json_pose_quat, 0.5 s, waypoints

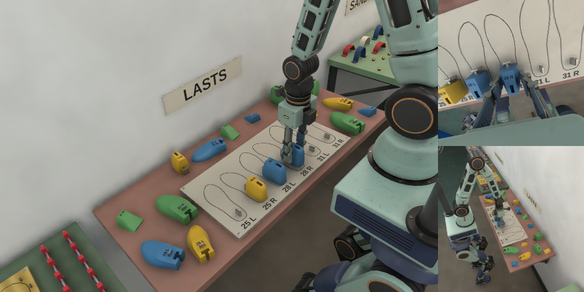R 320 -7 63, 1 1 -100, 0 -100 -1, 44. Base. Camera -107 616 724, 60 -48 -64, -68 -73 -10
{"arm": {"position": [0.320, -0.007, 0.063], "rotation": [0.003, -1.000, 0.002, -0.003], "gripper": 0.044}, "base": [0.000, 0.000, 0.000]}

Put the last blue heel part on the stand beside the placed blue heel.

{"arm": {"position": [0.320, -0.007, 0.049], "rotation": [0.003, -1.000, 0.002, -0.004], "gripper": 0.030}}
